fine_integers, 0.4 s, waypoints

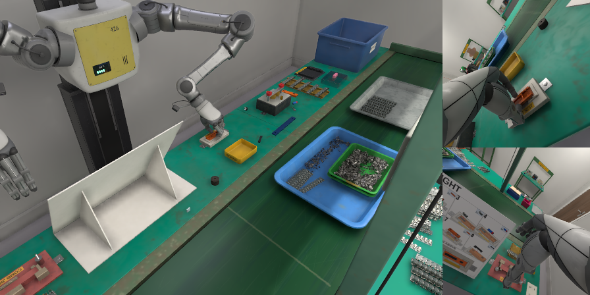R 493 -502 1049, 0 0 -100, 100 0 0, 104, tips 9 -10 133, 25 112 135, 7 113 135, -11 113 131. L 486 195 783, 3 27 -96, -100 -1 -3, 8, tips 17 -33 122, 18 -67 124, 7 -47 76, -11 -44 68. Base. Camera 1193 -588 1552, -51 59 -62, 76 65 0
49333,-50154,104927,-22192,-22193,-5,10370,876,-995,13308,2490,11224,13492,653,11268,13534,-1139,11308,13135,48596,19470,78309,-20770,20494,2485,778,1679,-3297,12210,1821,-6710,12353,670,-4679,7631,-1096,-4436,6795,0,0,0

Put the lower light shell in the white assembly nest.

49332,-50149,104927,-22201,-22204,-5,10370,876,-993,13308,2491,11221,13493,654,11266,13535,-1140,11305,13136,48559,19535,78264,-21190,20111,2461,445,1666,-3540,12151,1824,-6511,12282,661,-4685,7657,-1095,-4444,6796,2,-6,-2
